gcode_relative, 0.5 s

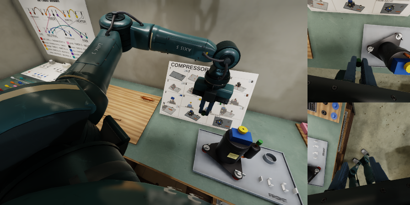R 366 -329 278, -1 0 -100, -57 -82 1, 48. L 452 190 214, 0 0 -100, 31 -95 0, 13. Base. Head 48 41. Camera 85 63 553, 50 56 -66, 75 -67 0

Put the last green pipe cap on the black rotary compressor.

T2 G91 G1 X55.7 Y-90.4 Z14.0 A-0.1 B0.2 C7.0 S0.0
